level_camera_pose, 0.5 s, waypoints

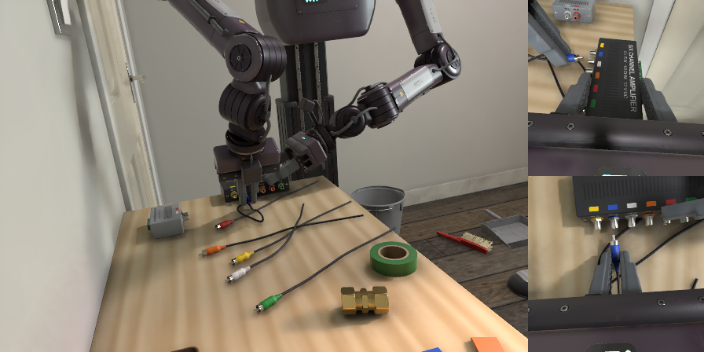R -64 290 744, -11 91 41, 97 0 25, 10. L -23 279 840, -89 40 -23, -25 0 97, 59. Camera 317, -4 32 95, 99 11 0
R484572436489591541597500525010 L494570460411540477475500597059

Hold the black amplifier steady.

R484573438489591541597500525000 L495574460413544477475500597049
